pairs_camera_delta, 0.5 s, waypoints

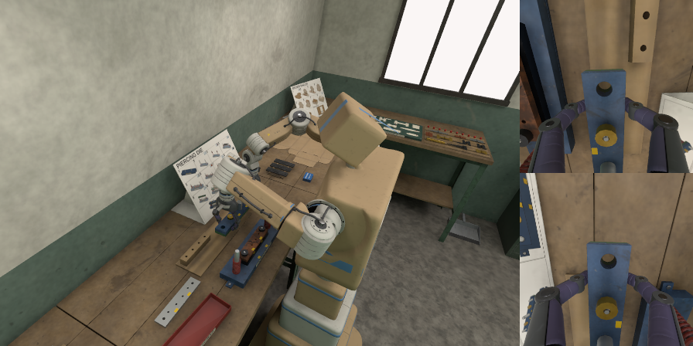R -48 121 1407, -7 83 55, 89 30 -34, 42, tips 0 -29 145, 0 30 146. L -139 218 1245, -7 84 54, -90 -29 33, 42, tips 0 29 145, 0 -30 146. Base. Camera 938, 7 -83 -55

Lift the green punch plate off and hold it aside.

R: position x=+0 y=+6 z=+3 rotation rx=+0.0 ry=-0.8 rz=+0.3 grip=-15 thumb thumb_x=+0 thumb_y=+41 thumb_z=-22 index index_x=+0 index_y=-57 index_z=-37 | L: position x=+0 y=+6 z=+4 rotation rx=+0.3 ry=-0.7 rz=+0.0 grip=-15 thumb thumb_x=+0 thumb_y=-41 thumb_z=-22 index index_x=+0 index_y=+57 index_z=-36 | base forward=+0 left=+0 turn_left=+0.1
